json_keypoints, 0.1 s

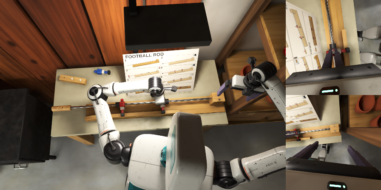R 414 -259 302, 0 0 -100, 0 -100 0, 128. L 400 62 91, 6 -24 -97, -97 -26 0, 11. Base. Camera 9 108 1216, 33 6 -94, 19 -98 0
{"right": {"points": [413.9, -259.0, 422.5, 414.1, -184.8, 302.6, 414.0, -332.8, 302.3]}, "left": {"points": [392.7, 90.0, 207.9, 385.1, 57.7, 91.5, 414.9, 65.7, 91.5]}, "base": [0.0, 0.0, 0.000]}

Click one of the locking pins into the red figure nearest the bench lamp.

{"right": {"points": [413.6, -258.7, 423.0, 413.8, -184.6, 303.1, 413.8, -332.6, 302.9]}, "left": {"points": [392.7, 90.0, 209.1, 390.0, 59.9, 92.5, 409.7, 65.2, 92.5]}}
